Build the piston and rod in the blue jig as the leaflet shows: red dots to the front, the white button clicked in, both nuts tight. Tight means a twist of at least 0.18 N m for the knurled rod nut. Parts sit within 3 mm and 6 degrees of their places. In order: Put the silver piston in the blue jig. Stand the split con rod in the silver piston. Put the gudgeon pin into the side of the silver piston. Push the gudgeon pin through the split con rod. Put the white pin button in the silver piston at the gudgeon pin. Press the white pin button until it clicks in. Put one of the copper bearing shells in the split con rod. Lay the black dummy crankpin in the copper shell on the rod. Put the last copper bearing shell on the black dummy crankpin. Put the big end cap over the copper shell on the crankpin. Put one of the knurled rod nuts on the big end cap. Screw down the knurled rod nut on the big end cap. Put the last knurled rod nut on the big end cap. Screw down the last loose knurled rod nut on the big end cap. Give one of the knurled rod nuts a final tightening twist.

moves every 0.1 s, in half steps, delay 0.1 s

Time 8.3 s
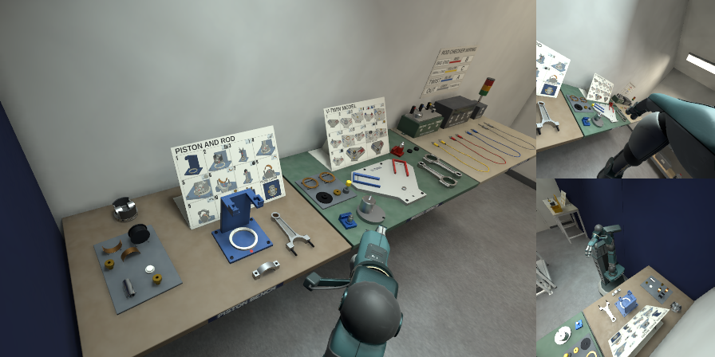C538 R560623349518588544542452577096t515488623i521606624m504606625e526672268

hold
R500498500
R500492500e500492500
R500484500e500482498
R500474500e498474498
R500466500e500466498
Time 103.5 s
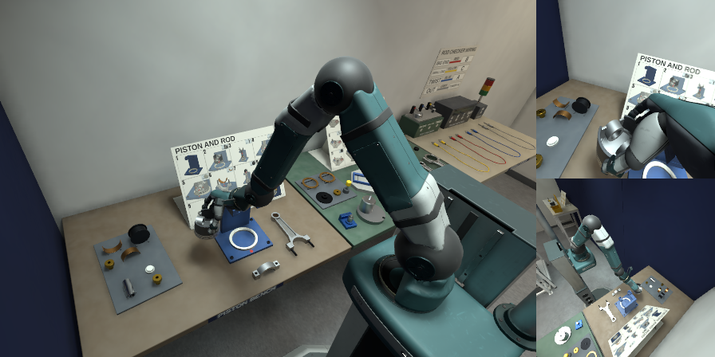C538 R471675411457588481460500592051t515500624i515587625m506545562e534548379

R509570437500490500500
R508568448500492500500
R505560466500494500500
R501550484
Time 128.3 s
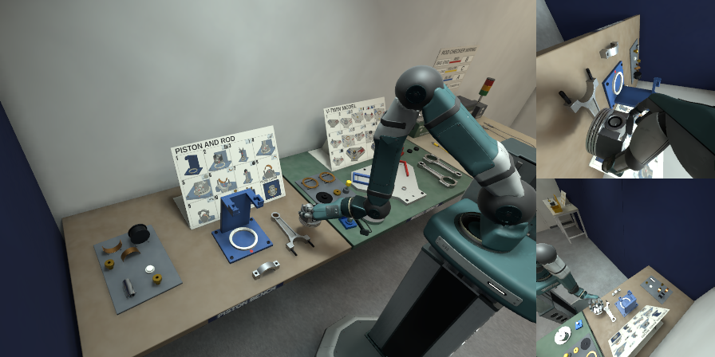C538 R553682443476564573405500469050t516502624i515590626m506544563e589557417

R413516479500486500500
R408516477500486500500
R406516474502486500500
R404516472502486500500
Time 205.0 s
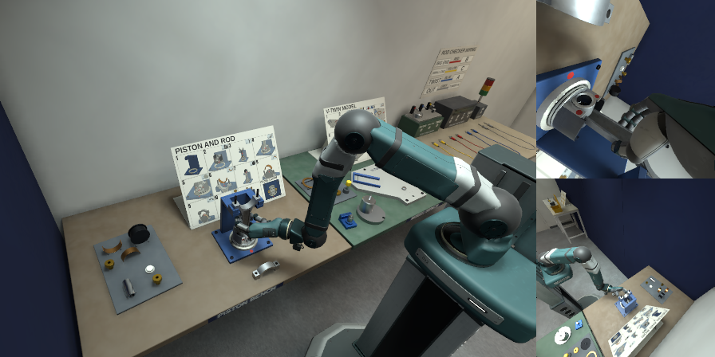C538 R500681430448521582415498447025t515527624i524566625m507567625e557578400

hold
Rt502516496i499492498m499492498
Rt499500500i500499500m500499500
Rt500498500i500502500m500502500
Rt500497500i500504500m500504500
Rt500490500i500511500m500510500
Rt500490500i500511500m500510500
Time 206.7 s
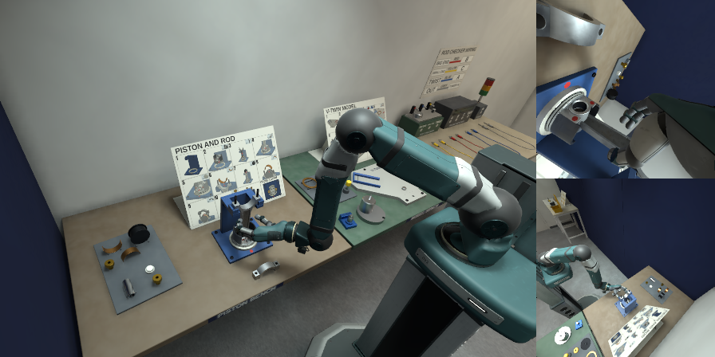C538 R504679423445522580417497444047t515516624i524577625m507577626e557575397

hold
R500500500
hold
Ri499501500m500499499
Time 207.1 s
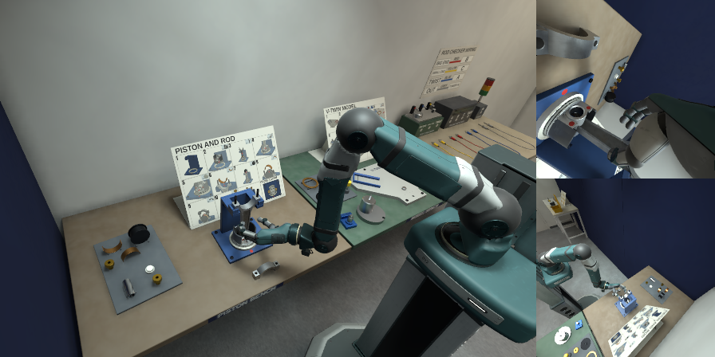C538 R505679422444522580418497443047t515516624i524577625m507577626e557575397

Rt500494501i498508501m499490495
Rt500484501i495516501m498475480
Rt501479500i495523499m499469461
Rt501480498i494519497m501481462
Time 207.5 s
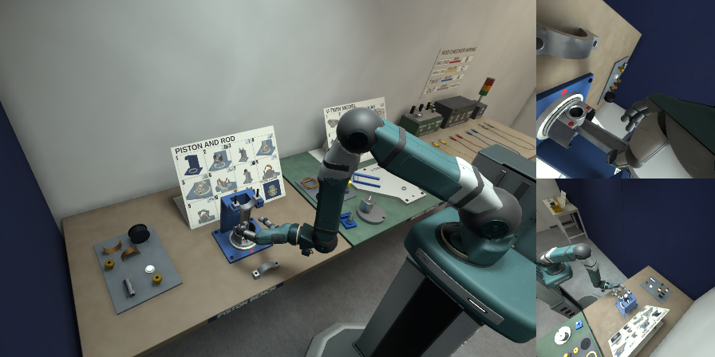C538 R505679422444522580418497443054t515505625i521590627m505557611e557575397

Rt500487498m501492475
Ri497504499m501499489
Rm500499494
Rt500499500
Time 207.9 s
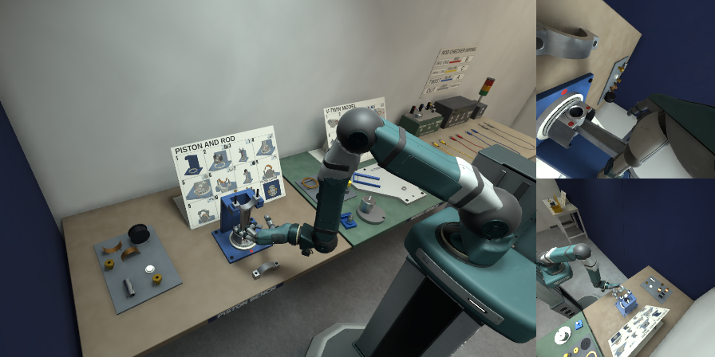C538 R505679422444522580418497443072t515488623i515606624m506544577e557575397

Rm500500498
B504500500
B517500500
B532500500
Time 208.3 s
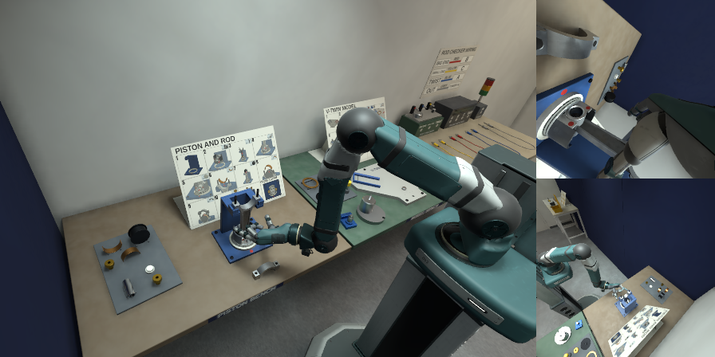C538 R504679421444522580418497443072t515488623i515605624m506544574e555575395

B543500500
B544500500
B535500500
B519500500
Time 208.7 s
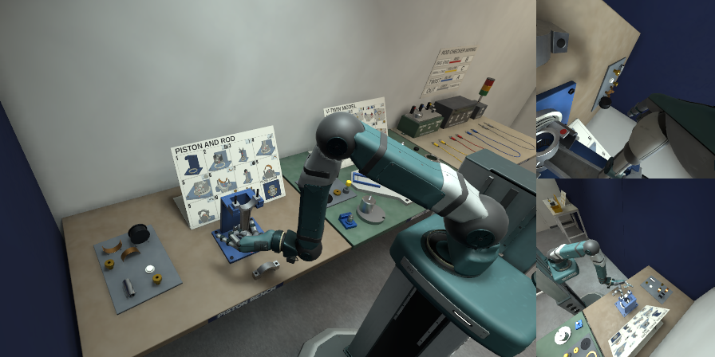C538 R489679412444522580418497443072t515488623i515605624m506544574e540575387

hold
hold
hold
hold
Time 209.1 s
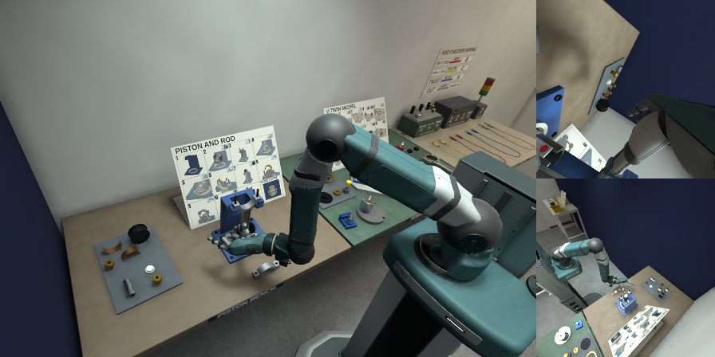C538 R487679411444522580418497443072t515488623i515605624m506544574e539575386

hold
hold
hold
hold
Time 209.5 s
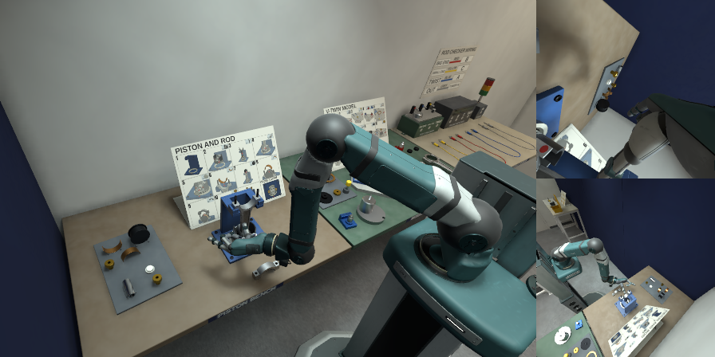C538 R487679410444522580418497443072t515488623i515605624m506544574e539575386

hold
hold
hold
R496500498t500503501i500497501
R477504488494498496500t500514502i500483502
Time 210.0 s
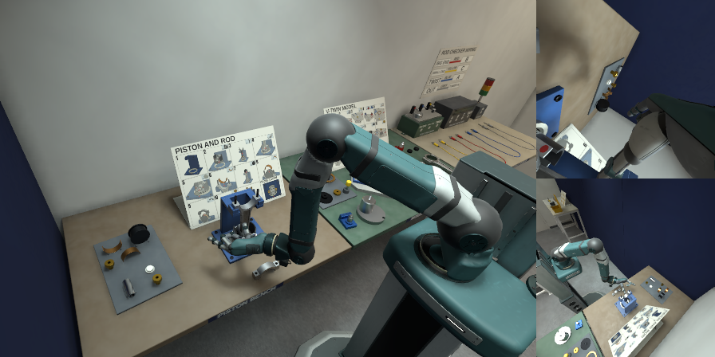C538 R487679410444522580418497443072t515488623i515605624m506544574e539575386

R456508476487496493500t500513501
R435512465481494488500t500511500i500488500
R421514458477492486500t500509499i500491499
R413514453475494484500t500511500i500490500
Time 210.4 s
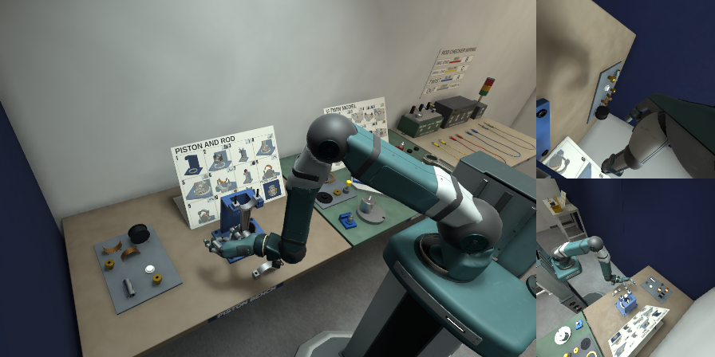C538 R476681405443533575420496441048t515503625i515587626m506544574e538573381

R412512451475494484500t500513500i500488500
R412510449475496482500t500512500i500495500
R412508449475498482500t500509500i500495500
R410504449477498482500t500504499i500492499m500500499
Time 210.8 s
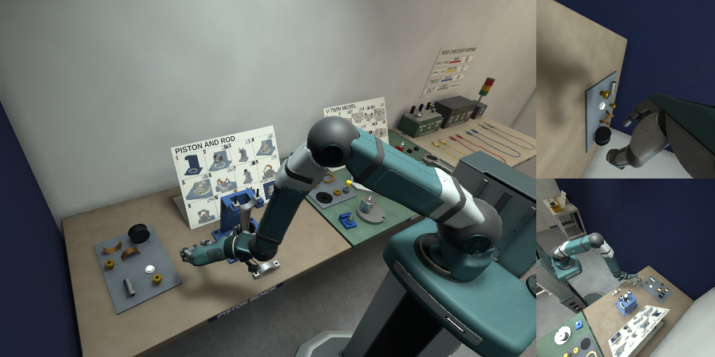C538 R458685396446553566421495439028t515517624i515576625m506544574e537572375

R410504449477500482500t500501500i500497500m500500499
R412504449479500482500t501507499i501492499
R412506449480502480500t500501500i500502500m500500501
R410508449480504480500t500499500
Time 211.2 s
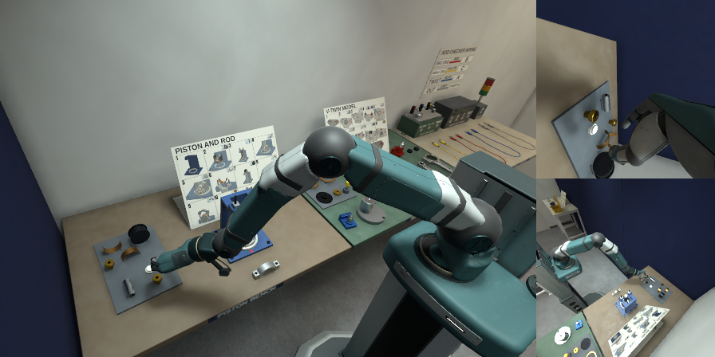C538 R439687386454569557420496440019t516523624i516569625m506543573e535578370

R414514449482504480500
R427530456485504485500
R445546465489504489500
R472552480
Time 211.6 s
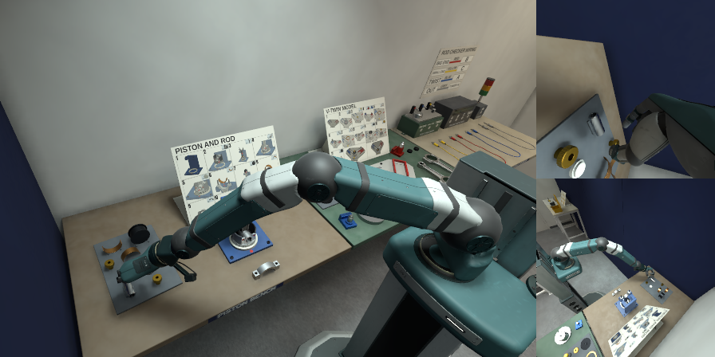C538 R423692376466581548418500443023t515521624i515573625m506543574e531594366

R491548491
R500530496
R500512498500500500500
R500502498
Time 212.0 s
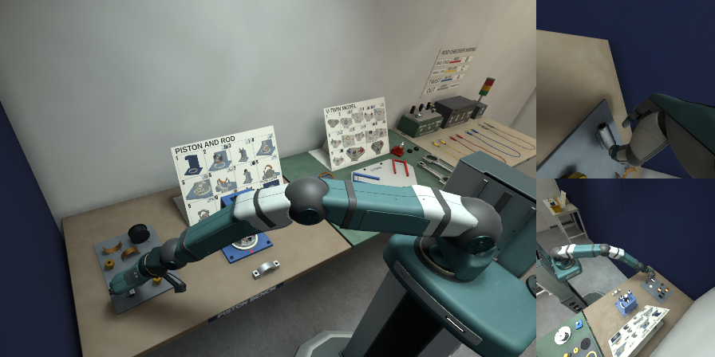C538 R420700375467582547418500443023t515521624i515573625m506543574e530602366

hold
R502502500
R502512500502498502500
R502524500
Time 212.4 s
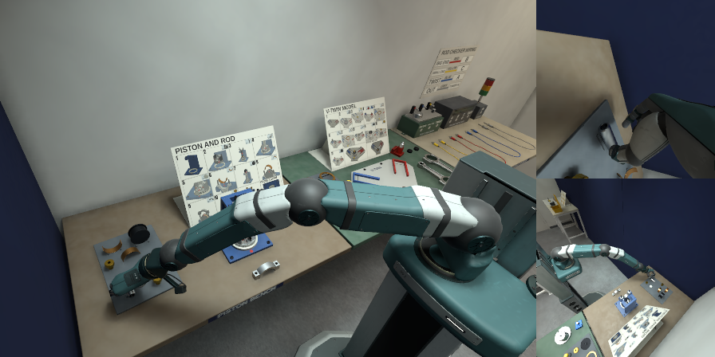C538 R420701375467582547418500443023t515521624i515573625m506543574e530602366

R500528500
R500526502
R502520500
R502516500
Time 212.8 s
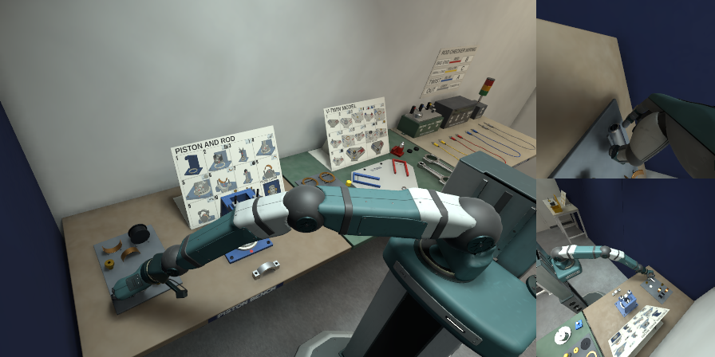C538 R421706375467581548418500443023t515521624i515573625m506543574e530607366

R500510500
hold
hold
Rt500504500i500496500
hold
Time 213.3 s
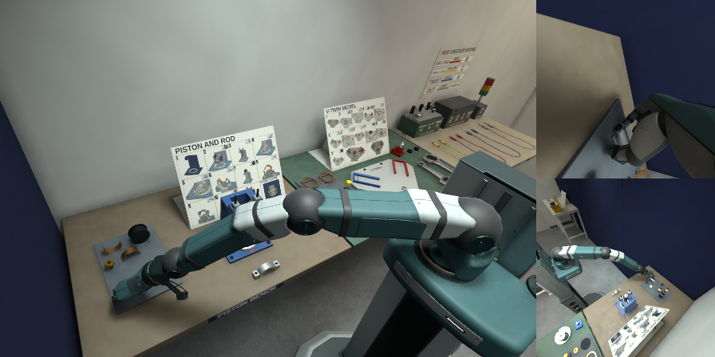C538 R421707375466581548418500443023t515520624i515573625m506543574e530609366

Rt500504500
Rt500503500i500496500
Rt501503500i500496500
Rt501503500i500496500
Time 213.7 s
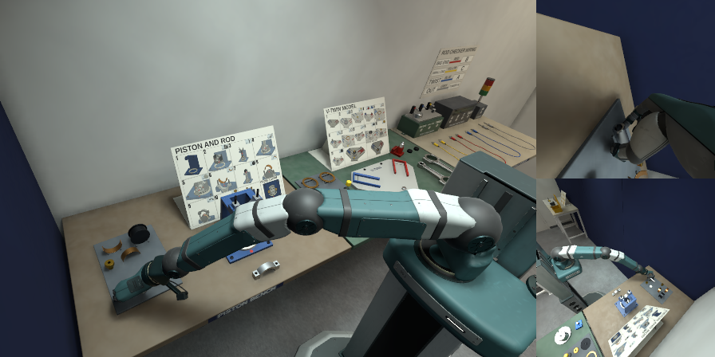C538 R421707375466581548418500443017t515525624i515569625m506543574e530609366

Rt500503500i500496500
Rt500504500i500496500
Ri500495500
Ri501496499
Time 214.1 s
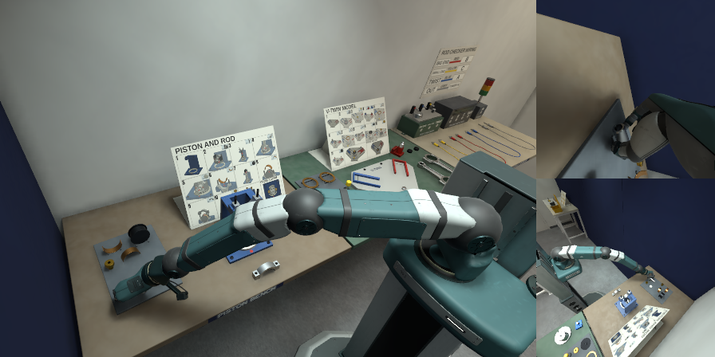C538 R421707375466581548418500443012t515528624i515566626m506543574e530609366

Rt501505499i501494498m500500498
Rm500500497
Rt501507499i501493499m500500497
Rm500500497
R500502500t501506499i501493499m500500497
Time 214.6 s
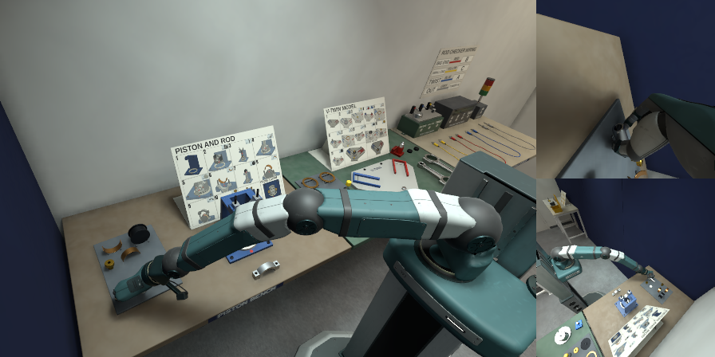C538 R421707375466581548418500443009t515530624i516563625m506544571e530608366

Rt501508498i501491498m500500497
R500500500t501509498i501490497m500500497
R500488500t502511497i502489496
R504470502t502511497i502488496m500500498
R519452508502498498500t501511497i501489497m500501497
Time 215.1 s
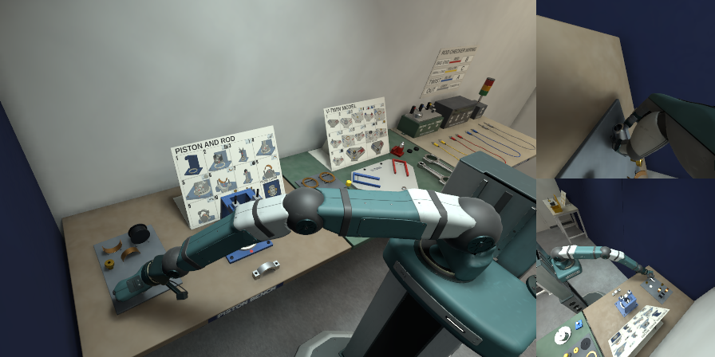C538 R421706375467581548418500443007t515530624i516561625m506544567e530605366

R539444513504498494500t500509498i501491498m500500497
R564454523507496489500t501511497i502490497m500501498
R584466531509496485500t501513496i502488496m500501498
R595470536509496485500t501514496i502486495
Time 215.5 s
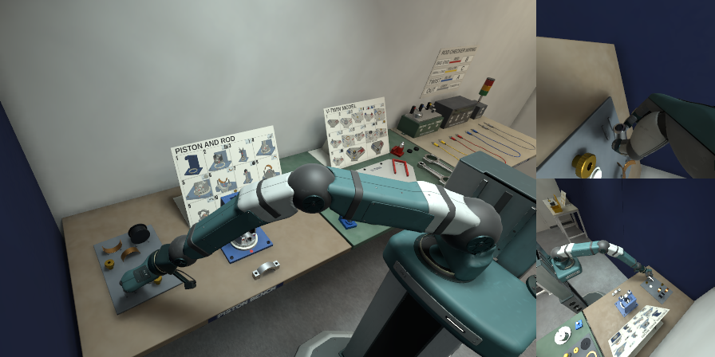C538 R431696378470581550420507441008t515530624i516561625m506545564e532586367

R597470536509498487500t501516495i502485495
R597472536507498489500
R599476536507498491500
R599480536507500491500
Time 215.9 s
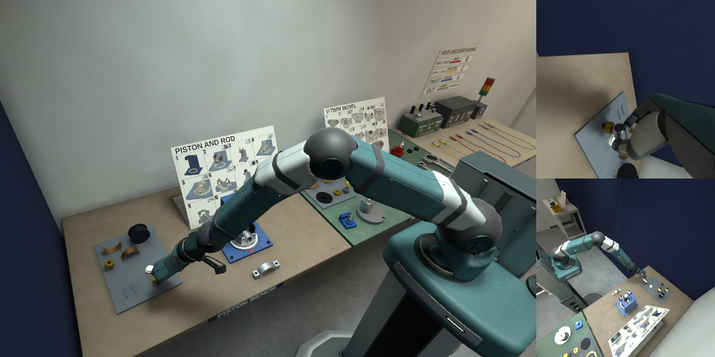C538 R451690385475580555422516440008t515531624i516561625m507545563e539569371

R599484536507500493500
R601492538504502494500
R603500538504504494500
R601508538504504494500
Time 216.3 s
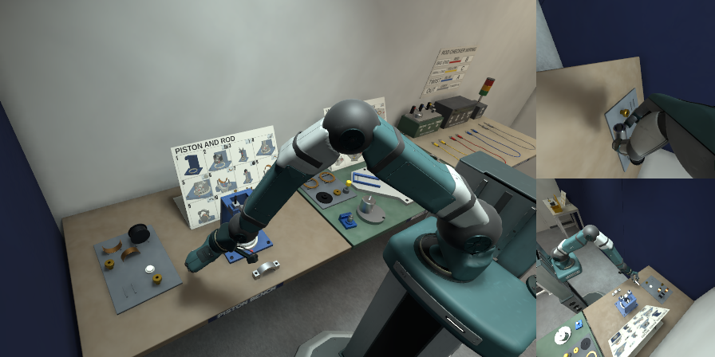C538 R473688392478579558422522441008t515531624i516561625m507545563e545558374

R599516536504506494500
R599524538502508494500
R597530538502508494500
R593536538502508494500
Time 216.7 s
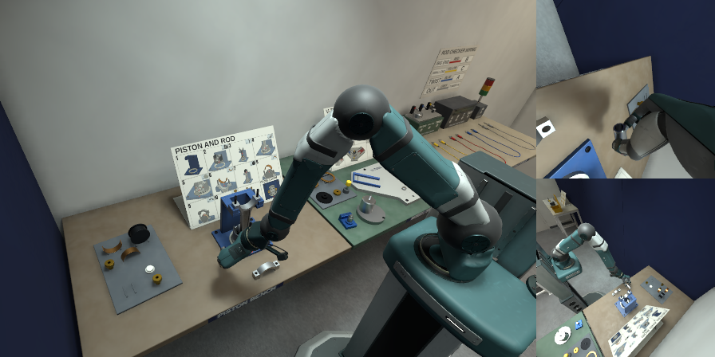C538 R494691399484578561421526445008t515531624i516561625m507545563e548556380

R587540539504508494500
R565536545504508494500
R538530549502508494500
R510518547502506494500
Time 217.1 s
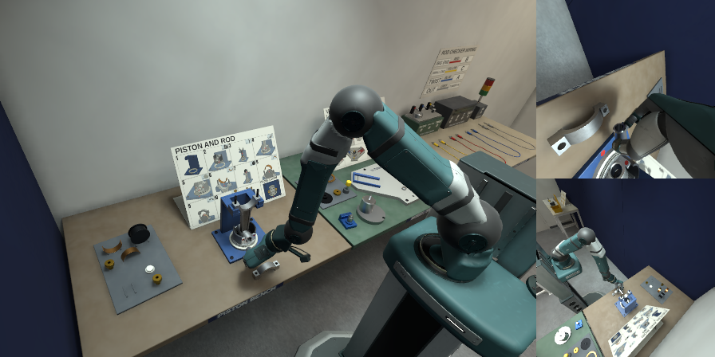C538 R510699407490577563419531450008t515531624i516561625m507545563e547561387

R491506541502502494500
R488498525
R495498510
hold
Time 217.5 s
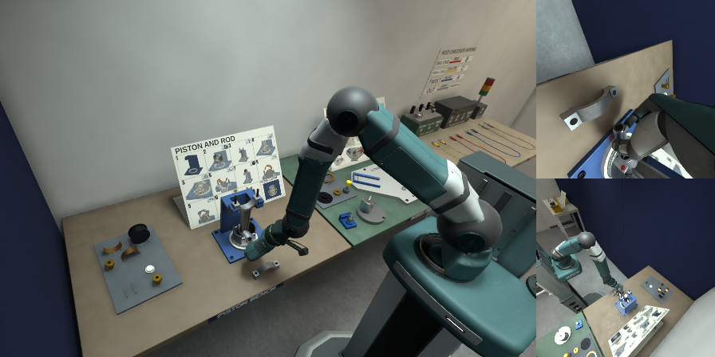C538 R509701414494576564419534452008t515531624i516561625m507545563e548562390

hold
R502502504511492509500
R501502508521486516500
R499502512517490511500
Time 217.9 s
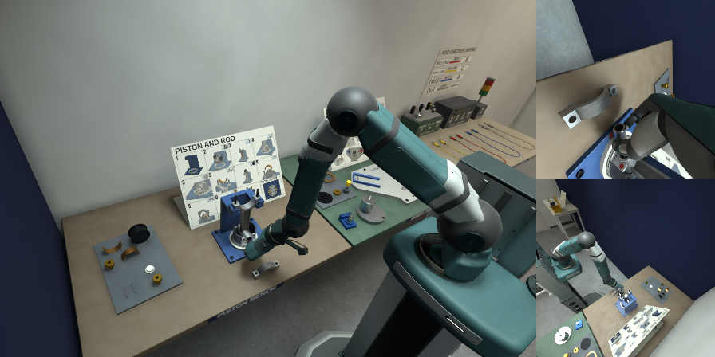C538 R509701414488572568420533451008t515531624i516561625m507545563e546564391

R493500515
R491500517504500500500
R491500515502500498500
R491498515
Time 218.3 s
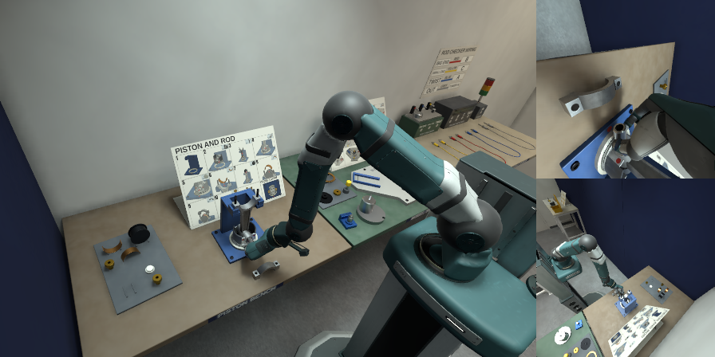C538 R507701418484568572420533450008t515531624i516561625m507545563e546565392

R491498515502500498500
R491500515
R491500513502500498500
R495498510500500498500
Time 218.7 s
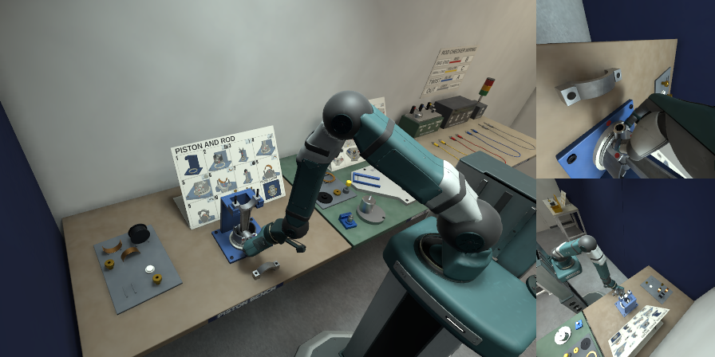C538 R505701421484567572420535450008t515531624i516561625m507545563e547566393

R498498504
hold
hold
R500500502t501511497i502488496
